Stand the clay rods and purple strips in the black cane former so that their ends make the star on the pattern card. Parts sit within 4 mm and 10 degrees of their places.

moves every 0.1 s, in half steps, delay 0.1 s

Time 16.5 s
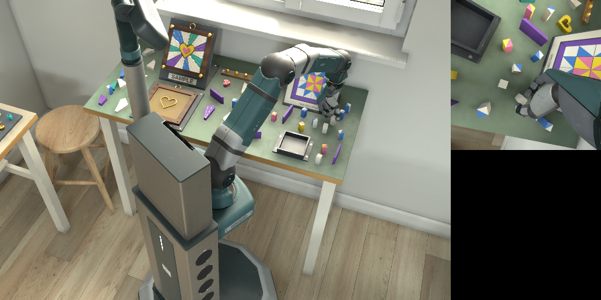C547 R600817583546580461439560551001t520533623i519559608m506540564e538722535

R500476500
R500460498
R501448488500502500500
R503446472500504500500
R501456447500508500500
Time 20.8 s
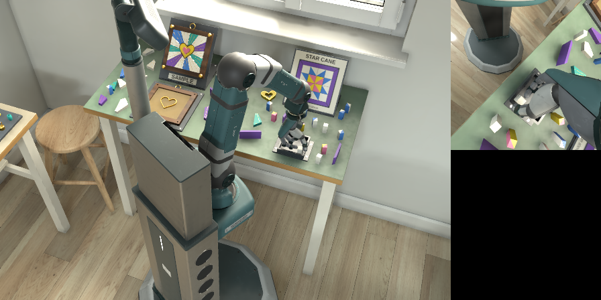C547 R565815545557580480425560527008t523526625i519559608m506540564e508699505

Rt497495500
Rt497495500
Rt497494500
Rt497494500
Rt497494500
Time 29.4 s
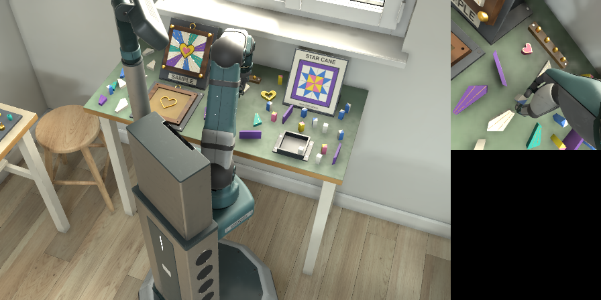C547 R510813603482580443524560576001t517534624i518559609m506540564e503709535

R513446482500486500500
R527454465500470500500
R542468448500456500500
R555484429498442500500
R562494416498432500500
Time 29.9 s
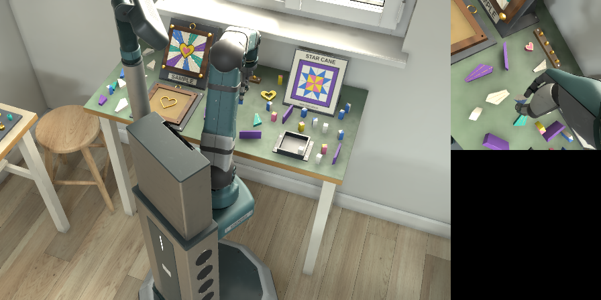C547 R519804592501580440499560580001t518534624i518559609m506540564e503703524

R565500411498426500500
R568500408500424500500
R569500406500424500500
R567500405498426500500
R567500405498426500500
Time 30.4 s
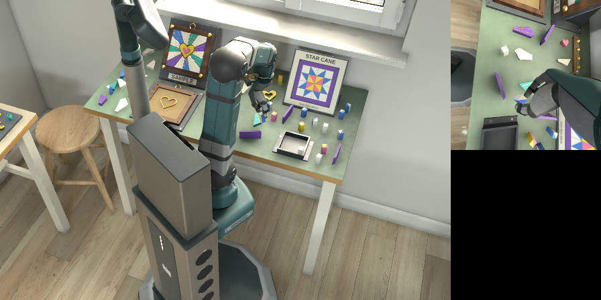C547 R537804569538580454450560563001t518534624i518559609m506540564e502699508

R564502407498428500500
R557502417498436500500
R547504433498450500500
R531504456498466501500
R516502475500482500500
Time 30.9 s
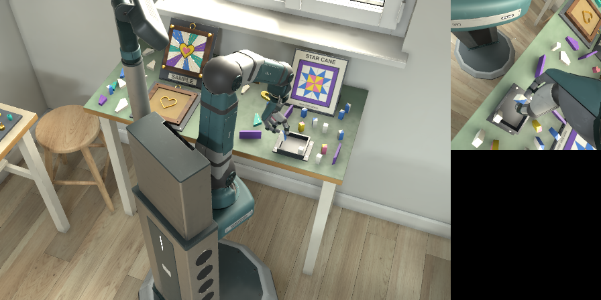C547 R551804550556580478426560530001t518534624i518559609m506540564e499697498

R506502491500492500500
R503500497
hold
hold
hold
R500504500
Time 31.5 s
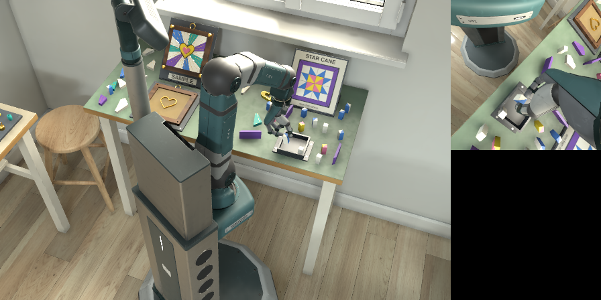C547 R552804549557580480425560527001t518534624i518559609m506540564e499697497

R502510500
R502522500498500501500
R502530500
R500536500
R500536498
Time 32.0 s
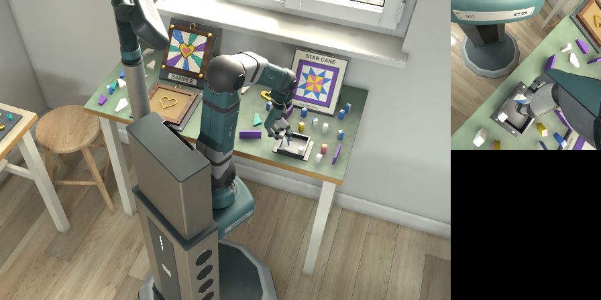C547 R553809549556580479425560527001t518534624i518559609m506540564e501697500

R500528500
R500520500
R500510500
R500504500
R500502500
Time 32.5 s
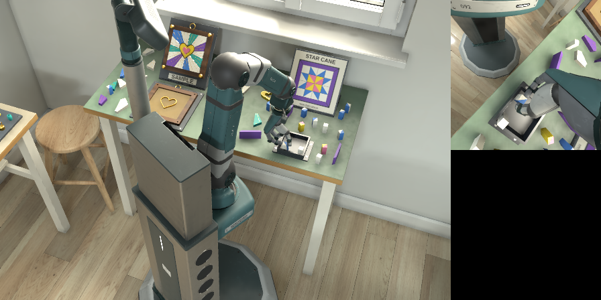C547 R553815549556580479425560527001t518534624i518559609m506540564e504698504

hold
hold
Rt503495501i500499500
Rt502493501i500500501
Rt502492501i500501500
Rt501493501i500501500
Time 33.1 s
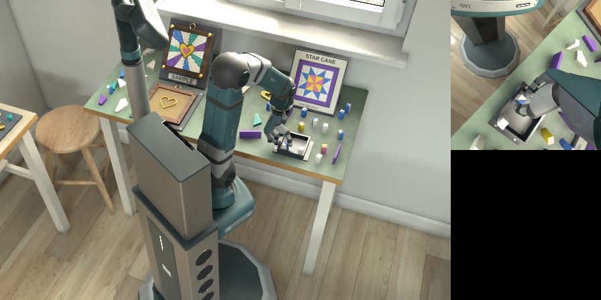C547 R553815549556580479425560527005t520529625i518559609m506540564e504698504

Rt499494501
Rt497495500
Rt497495500
Rt498495500
Rt498494500
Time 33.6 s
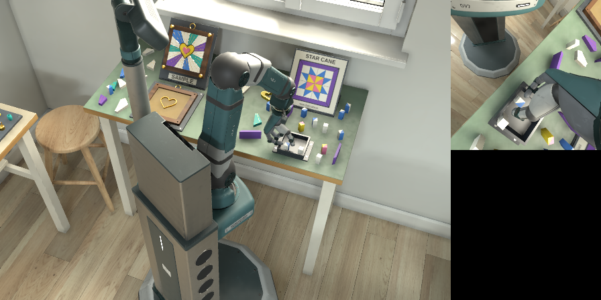C547 R553815549556580479425560527015t518520625i518560609m506540564e504698504

Rt499494500
Rt499494500
Rt499495500
Rt499495499
R500496500t499496499
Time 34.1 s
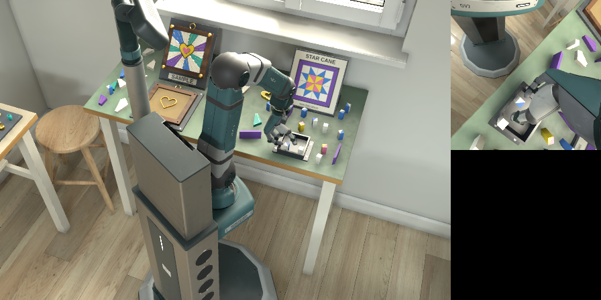C547 R553815549556580479425560527023t516512625i518560609m506540564e504698504

R498490500t499496499
R498476500t500498500
R498464501t500499500
R498464501502500499500
R500470500
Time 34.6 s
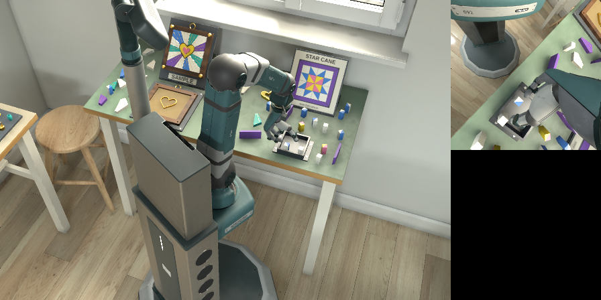C547 R552810549556580479425560527027t515508625i518560609m506540564e501697500

R500484500
R502494500
R500500500
hold
hold
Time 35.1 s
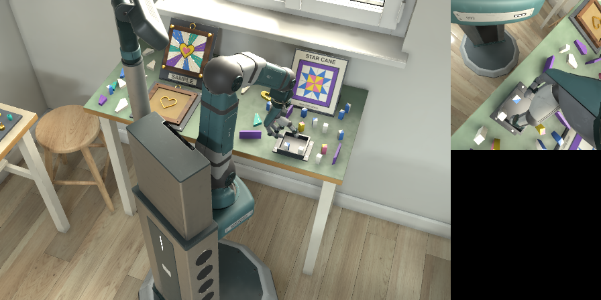C547 R552807549557580480425560527027t515508625i518560609m506540564e500697498

hold
R488500505500506500500t500502496i500497499m501503510
R474500514500510500500t501507488
R449500524500518500500t500507483m500503508
R427500536500526500500t500506486
R407500545500534500500t501509493
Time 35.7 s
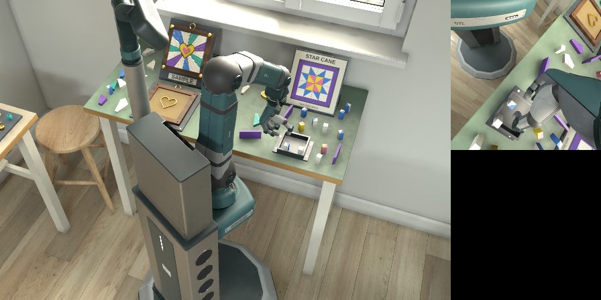C547 R544807553555580474428560534019t516516611i518557608m506543574e499697498

R395502550500540500500t501510498
R388502553500542500500t501511500
R388502553500542500500t501512500
R388502553500542500500t500508499
R388502553500542500500t501502498i501495498m500500499
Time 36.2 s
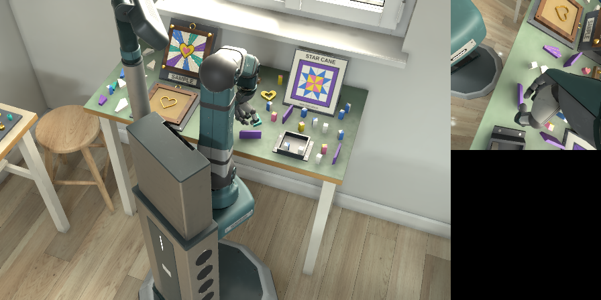C547 R516807566542580457444560557004t517531607i518557608m506544574e497698504

R388500553500542500500t500499500i500499500m500500501
R388500553502542500500t500502500i500501500m500500501
R389502551502542500500t500504500
R389502551502542500500
R388502553500542500500t501504498i501495498m500500498
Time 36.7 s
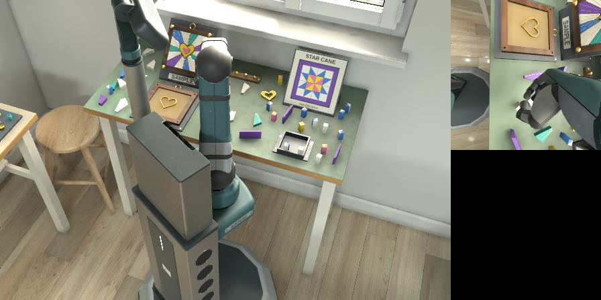C547 R487807579524580444469561573000t518535606i519557608m506544575e492700516

R388500553502542500500t500502500i499500500m500500499
R387500550502542500500t500502499i500498499m500500499
R387500550502542500500t500500501i500502501m500500501
R387502550500542500500i500502501
R389502551502542500500
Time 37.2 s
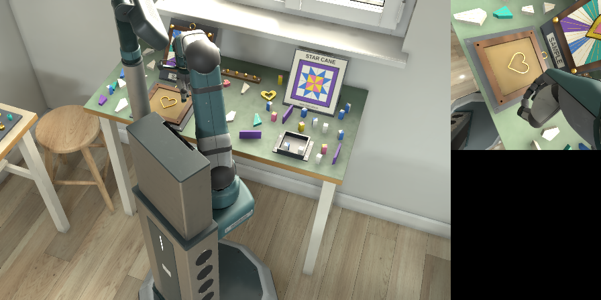C547 R457807592502579439498561579000t518538606i519555607m506543574e482706529

R389502551502544500500
R387500550502544500500
R387502550502542500500
R387502548502542500500
R387500548502542500500
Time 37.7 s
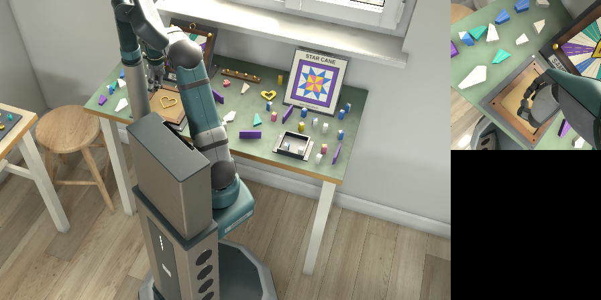C547 R427808606480580443527560575000t518538606i519557608m506543574e469717540

R387500548502542500500
R387502548500540500500
R394504546500538500500
R411508536502534500500
R432510526502526500500
